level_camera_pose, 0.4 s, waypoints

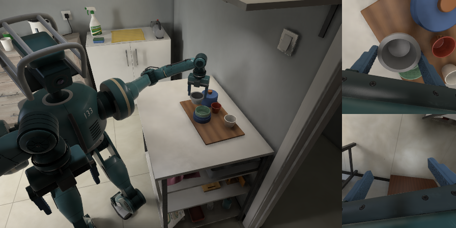R -238 481 275, 0 100 0, 76 0 65, 110. L 151 690 997, 0 100 0, 94 0 -33, 81. Base. Camera 812, 0 64 77, 100 0 0
R440620319500600500576500565110 L538673499500600500594500467081 B500500500

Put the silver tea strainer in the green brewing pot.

R441597319 L538673499500600501594500467071
